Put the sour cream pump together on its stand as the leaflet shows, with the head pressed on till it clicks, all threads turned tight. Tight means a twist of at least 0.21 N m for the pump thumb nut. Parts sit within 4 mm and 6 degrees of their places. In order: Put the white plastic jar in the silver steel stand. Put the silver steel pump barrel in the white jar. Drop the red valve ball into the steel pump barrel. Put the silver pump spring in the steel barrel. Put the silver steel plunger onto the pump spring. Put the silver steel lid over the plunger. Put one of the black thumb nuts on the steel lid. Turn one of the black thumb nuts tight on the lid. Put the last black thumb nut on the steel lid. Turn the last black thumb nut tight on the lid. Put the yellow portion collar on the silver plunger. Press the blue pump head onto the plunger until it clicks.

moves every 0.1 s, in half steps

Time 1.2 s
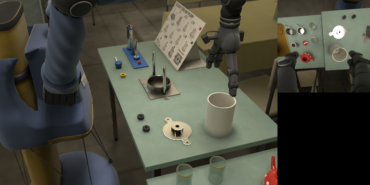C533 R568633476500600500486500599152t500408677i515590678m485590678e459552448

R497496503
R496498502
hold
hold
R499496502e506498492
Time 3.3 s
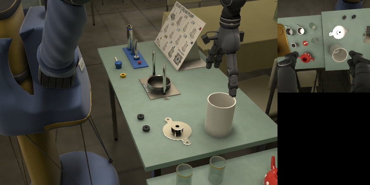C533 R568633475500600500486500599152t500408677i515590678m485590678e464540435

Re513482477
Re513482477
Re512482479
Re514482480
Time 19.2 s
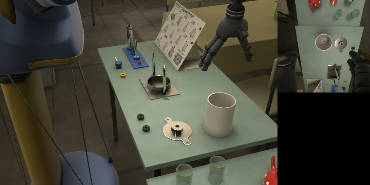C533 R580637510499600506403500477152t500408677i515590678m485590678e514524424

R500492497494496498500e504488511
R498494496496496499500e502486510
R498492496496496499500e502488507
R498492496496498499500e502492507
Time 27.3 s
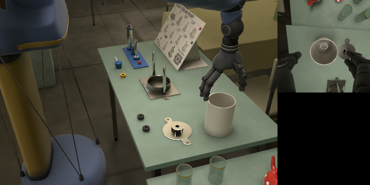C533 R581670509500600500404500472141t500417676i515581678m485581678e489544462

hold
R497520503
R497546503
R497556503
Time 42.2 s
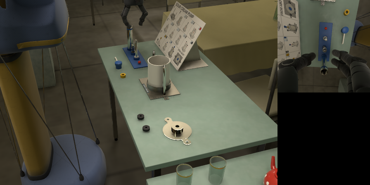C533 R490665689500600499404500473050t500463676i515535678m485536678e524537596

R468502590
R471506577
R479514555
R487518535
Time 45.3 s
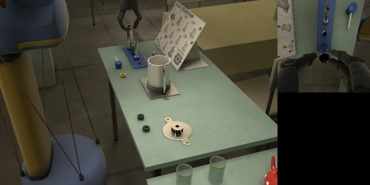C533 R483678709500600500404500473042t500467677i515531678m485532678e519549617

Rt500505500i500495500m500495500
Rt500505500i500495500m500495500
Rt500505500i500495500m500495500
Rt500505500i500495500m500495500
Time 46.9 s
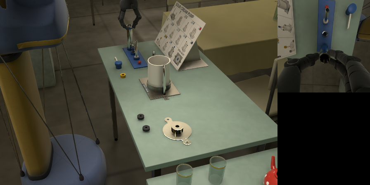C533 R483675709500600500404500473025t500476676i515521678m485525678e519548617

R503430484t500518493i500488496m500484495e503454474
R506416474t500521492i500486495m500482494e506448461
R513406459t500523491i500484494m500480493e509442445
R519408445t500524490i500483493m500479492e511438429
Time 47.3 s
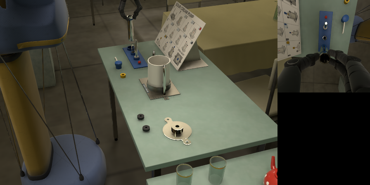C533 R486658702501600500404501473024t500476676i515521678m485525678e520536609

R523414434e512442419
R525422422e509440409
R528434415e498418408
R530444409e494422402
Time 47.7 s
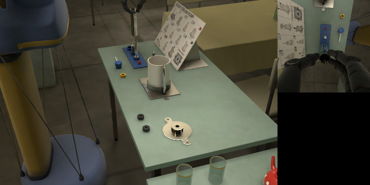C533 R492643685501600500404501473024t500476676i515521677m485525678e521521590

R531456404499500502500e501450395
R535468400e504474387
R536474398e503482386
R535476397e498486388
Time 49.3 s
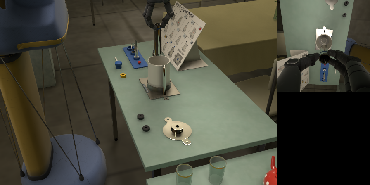C533 R521635600500600501404500473024t500476676i515521677m485525678e506515498

R511590468e512558476
R503598490e523564498
R497592500e525562505
R496580502e522558505
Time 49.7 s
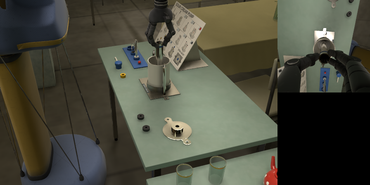C533 R523658595499600500404499473024t500476676i515521677m485525678e510528497

R495560503e517560498
R495544503
R496524502
R497510503
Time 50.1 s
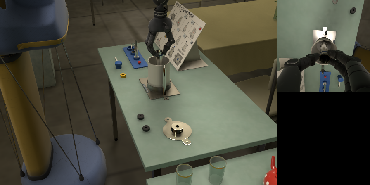C533 R523667595500600500404500473024t500476676i515521677m485525678e513537498

hold
R497498503
hold
hold
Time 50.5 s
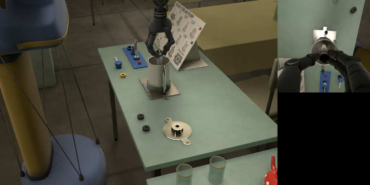C533 R523668595500600500404500473024t500476676i515521677m485525678e514538498

hold
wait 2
R497494503
R496494505
hold
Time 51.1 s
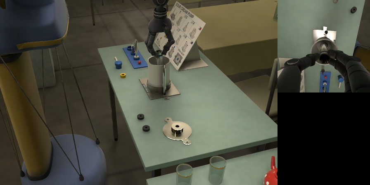C533 R523668596500600500404500473024t500476676i515521677m485525678e514538498

R497494503i500484495m500478492
hold
hold
R498498499
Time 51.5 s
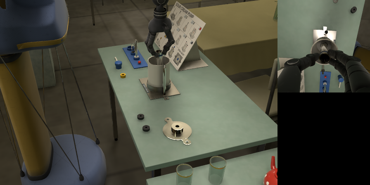C533 R523668596500600500404500473024t500476676i515521678m485525678e514538498

R500502497
R498506499
R497506500
R497506503
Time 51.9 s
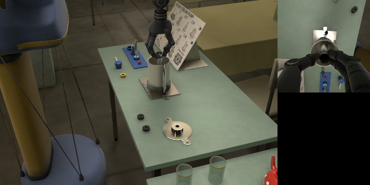C533 R523670595500600500404500473024t500476676i515521678m485525678e514539498

R497506503
R497506500
R497506500
R499506502
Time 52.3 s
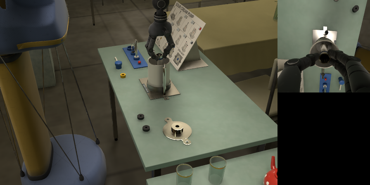C533 R523672595500600500404500473024t500476676i515521678m485525678e515541498

R497506503
R497506503
R499506502
R499506502
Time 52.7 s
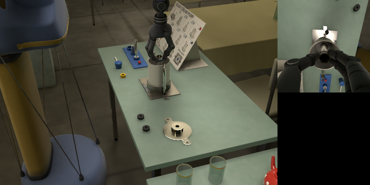C533 R523675595500600500404500473024t500476676i515521678m485525678e515542499

R497506500
R497506500
R499506502
R497506503
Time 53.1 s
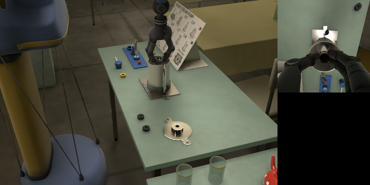C533 R523677595500600500404500473024t500476676i515521678m485525678e516544499

R497506503
R497494500
R497494500
hold
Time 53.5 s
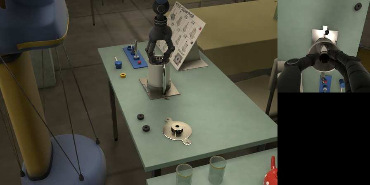C533 R523677595500600500404500473024t500476676i515521678m485525678e516544499

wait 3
R499498502t500518493i500488495m500483494
Rt500506498i500496498m500494498
Rt500499500i500501500m500501500
Rt500498500i500502500m500502500
R496498502t500497500i500503500m500503500
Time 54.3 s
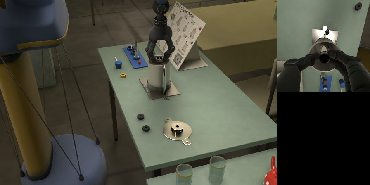C533 R524677595500600500404500473028t500474676i515523678m485527678e516545499

Rt500496500i500504500m500503500
Rt500495500i500507500m500504500
Rm500502500
hold
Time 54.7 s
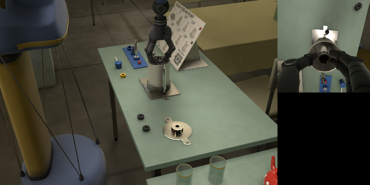C533 R523677595500600500404500473037t500470676i515528678m485530678e516545499

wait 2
R499496502
hold
R499494502
R496490502
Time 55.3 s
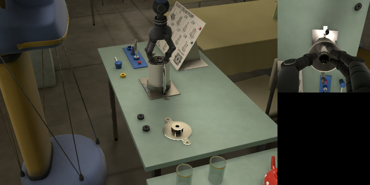C533 R523677595500600500404500473039t500468676i515530678m485531678e516544499

R495474503
R495458509
R490446522
R482444542
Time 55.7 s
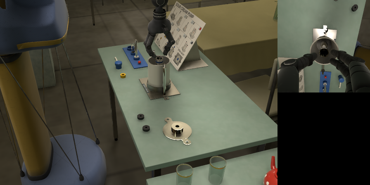C533 R522668598500600500404500473039t500468676i515530678m485531678e515540499

R471458567e520474552
R465476585e529482578
R459490595e533492589
R457498597e532502591
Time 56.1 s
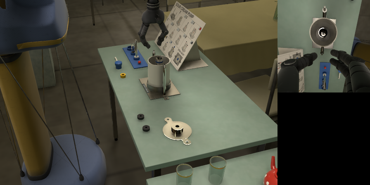C533 R515664616500600500404500473039t500468676i515530678m485531678e521535515

R457502597e531510592
R459504595e527512597
R459512595e524516597
R459522595e521524597
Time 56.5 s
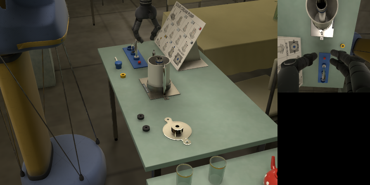C533 R506666637500600500404500473039t500468676i515530678m485531678e527537538

R461530592e519534598
R462538588e515536592
R465554577
R472570563
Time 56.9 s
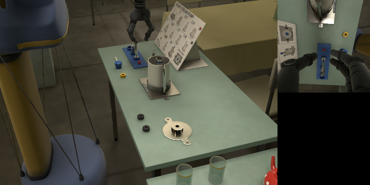C533 R500674653500600499404500473039t500468676i515530678m485531678e530544560

R482582542
R491590521
R496586505e505566509
R497576500e502558507
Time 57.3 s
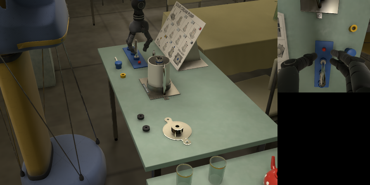C533 R498693659500600499404500473039t500468676i515530678m485531678e532559569

R497558500e502546501
R497544500e501536498
R499524502
R499512502
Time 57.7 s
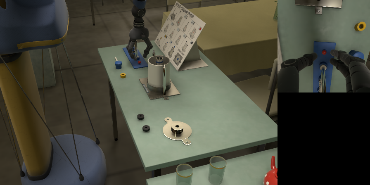C533 R498704659500600500404500473039t500468676i515530678m485531678e532566570

R497504500
R497500500
hold
hold
R499498502
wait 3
R499500502t500505500i500496500m500495500
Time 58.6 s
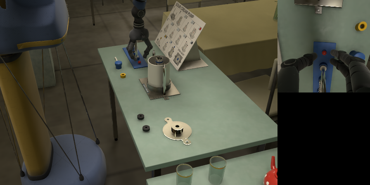C533 R498704659500600500404500473039t500468676i515530678m485531678e532567570

R499506502
R499508502i500496500m500495500
R499510502t500503500i500496500m500496500
R499508502t500505499m500496499
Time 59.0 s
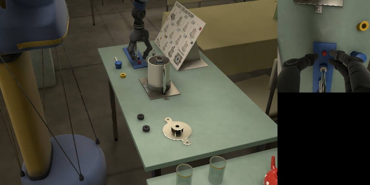C533 R498706659500600500404500473030t500473676i515526678m485525678e532569570

R499508502t500501500m500499500
R499508502t500505499i500497499m500496499
R497510503t500499500i500500501m500501500
R497510503t500499501i500500501
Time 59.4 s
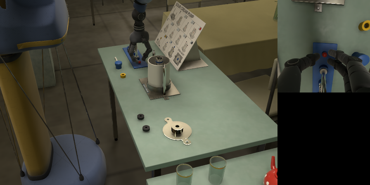C533 R498709659500600500404500473022t500477676i515523677m485522678e532570571

R499508502
R499508502
R499510502
R497510503
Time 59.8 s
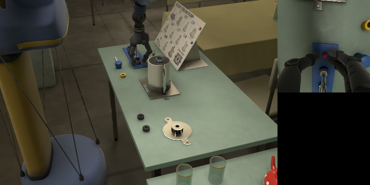C533 R498711659500600500404500473026t500475677i515524678m485524678e532572571

R500508503
R499498502
Rt500499500
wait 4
Rt500501500i500498499
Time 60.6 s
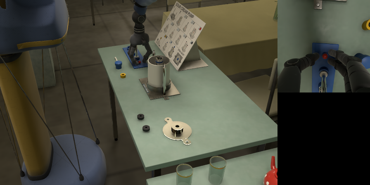C533 R498712659500600500404500473026t500475677i515524678m485524678e532573571

R500500503t500505500i500494500m500496500
hold
Rt500505500i500495500m500496500
Rt500506500i500494500m500496500
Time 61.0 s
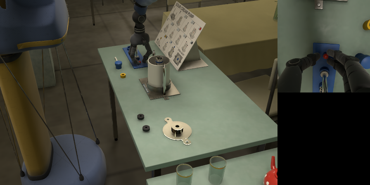C533 R499712659501600500404501473018t500479677i515518678m485520678e532573571

R496500502t500506500i500494500m500496501
Rt500506500i500495500m500496501
Rt500507499i500501499m500495500
Rt500507499i500501499m500493499
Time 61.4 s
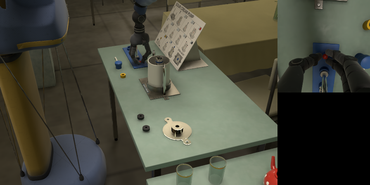C533 R498712659501600500404501473008t500485677i515515678m485516679e532573571

Rt500506499m500499499
Rt500503499i500496499m500498499
Rt500505497i500493498m500495498
Rt500508496i500490497m500492497
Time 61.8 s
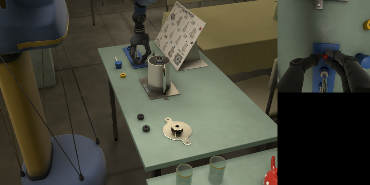C533 R498712659501600500404501473006t500486677i515515678m485515678e532573571

Ri500491497
Rt500506497i500493498m500495498
Rt500505498i500495498m500496499
R499498502
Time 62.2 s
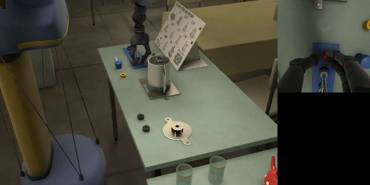C533 R498712659500600500404500473005t500487676i515514678m485514678e532573571

R499496502
R499494502i500494498
R499492502
R499490502
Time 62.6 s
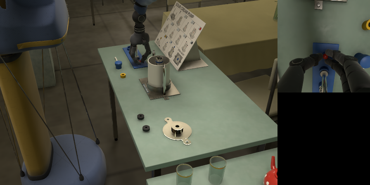C533 R498711659500600500404500473005t500486676i515514678m485514678e532573571

R499486502
R496472502
R496454502
R497432500
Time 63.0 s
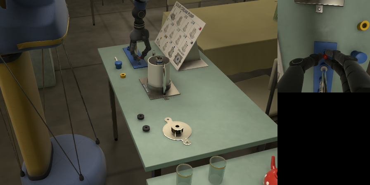C533 R498704659500600500404500472005t500486676i515514678m485513678e532569570

R501418496
R505408484e499432466
R512406466t500507497i500494498m500495498e496424451
R520410447i500493498
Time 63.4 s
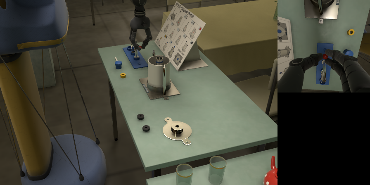C533 R500684654501600501404501473005t500486676i515514678m485513678e532554563

R527420432t500508497
R531430424
R532434420i500493497m500495498
R533438418e478452397
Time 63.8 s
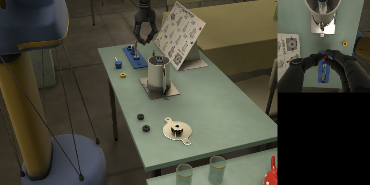C533 R507669637501600501404501473004t500487676i515514678m485513678e529542542

R533444416e473454400
R536464411e471474396
R539486405t500507497i500494498e469494395
R540498404i500495498e468502394
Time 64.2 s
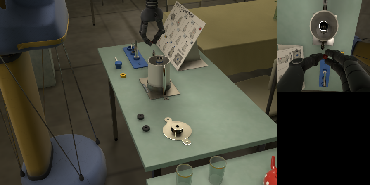C533 R514663619500600500404500473004t500487676i515513678m485513678e522536520

R539500405t500505498m500496499e465506397
R534504414e467510411
R528508427e470510429
R517520454m500496498
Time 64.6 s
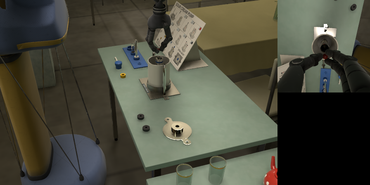C533 R523665599500600500404500473005t500486676i515514678m485513678e515537501

R506530479
R502524494
R500512497
R498502499
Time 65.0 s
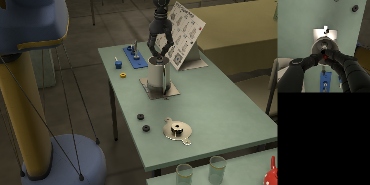C533 R524670597500600500404500473005t500486676i515514678m485513678e515540499

R497500500
hold
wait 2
Rt500503499i500498499m500498499
Rt500501500i500499500m500499500
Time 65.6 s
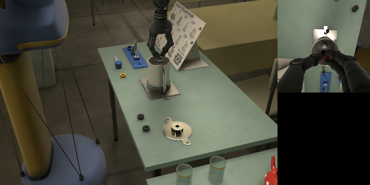C533 R524670597500600500404500473005t500486676i515514678m485513678e515541499

Rt500498500i500501500m500501500
Rt500497500i500503500m500503500
Rt500496500i500504500m500504500
Rt500492500i500509500m500509500
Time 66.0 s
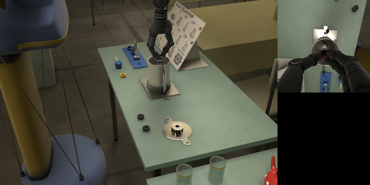C533 R524670597500600500404500473011t500483677i515517678m485516678e515541499

Rt500486500i500514500m500514500
Ri500511500
hold
Rt500497500
